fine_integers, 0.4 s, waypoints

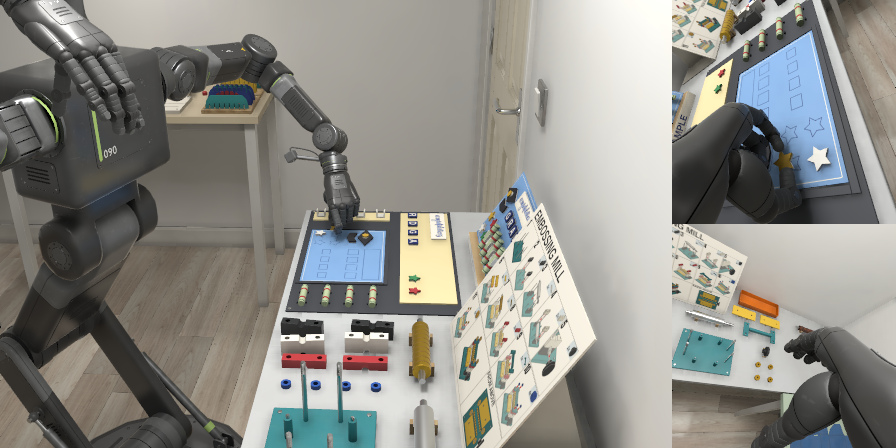R 425 -407 549, -1 0 -100, 100 0 -1, 96, tips 15 -12 123, 21 106 124, 4 106 125, -13 107 122, -28 104 102. L 329 390 9, 0 0 -100, -64 77 0, 10, tips 18 -30 106, 18 -66 108, 6 -45 63, -10 -43 56, -22 -42 51. Base. Camera 1080 -1048 818, -42 80 -44, 89 45 -2
42490,-40679,54886,-22167,-22207,66,9600,1495,-1203,12306,2111,10564,12424,395,10632,12533,-1254,10668,12163,-2815,10435,10223,32887,39039,920,-10723,29514,-9,1023,1756,-3006,10644,1811,-6562,10790,632,-4495,6256,-1003,-4303,5563,-2193,-4212,5081,0,0,0

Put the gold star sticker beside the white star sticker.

42456,-40681,54906,-22167,-22207,63,9600,1492,-1200,12307,2112,10562,12425,393,10631,12533,-1256,10666,12164,-2816,10434,10224,32804,39026,-75,-10979,29424,-10,0,1852,-4049,10176,1955,-5527,10324,633,-4449,6280,-1015,-4331,5545,-2155,-4212,5079,-6,2,1
